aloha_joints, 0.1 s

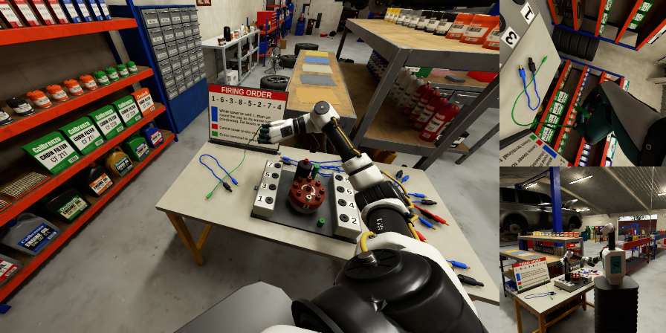R joints 28 57 88 114 -72 -127, 561 -381 260, 87 26 -42, -28 96 2, 1, tips 22 34 106, 19 56 107, 6 46 63, -10 43 56, -22 42 51. Torso joints 365. Base. Head -30 42. Camera 78 -47 651, 62 -37 -69, -50 -87 1
[0.489, 0.996, 1.541, 1.984, -1.252, -2.222, 0.01, 0.022, 0.034, 0.106, 0.019, 0.056, 0.107, 0.006, 0.046, 0.063, -0.010, 0.043, 0.056, -0.022, 0.042, 0.051, 0.365, 0.000, 0.000, 0.000, -0.523, 0.735]

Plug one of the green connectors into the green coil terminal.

[0.495, 0.987, 1.543, 1.971, -1.256, -2.215, 0.00, 0.023, 0.045, 0.101, 0.021, 0.046, 0.101, 0.006, 0.046, 0.063, -0.010, 0.044, 0.055, -0.022, 0.042, 0.051, 0.365, -0.026, -0.023, -0.042, -0.522, 0.735]
